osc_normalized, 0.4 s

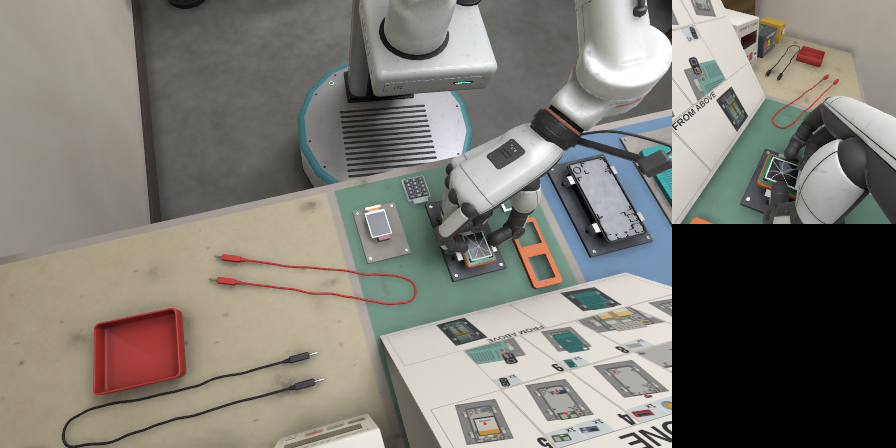R 644 -29 30, 41 3 -91, 12 -99 2, 20, tips 23 37 155, 24 96 157, 9 62 105, -14 57 94, -30 55 85. Camera 797 -280 605, -35 5 -94, 11 99 1

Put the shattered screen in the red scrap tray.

[0.000, 0.000, 0.000, 0.000, 0.000, 0.000, 0.90, 0.008, 0.065, 0.000, 0.011, -0.066, 0.000, 0.000, 0.000, 0.000, 0.000, 0.000, 0.000, 0.000, 0.000, 0.000]
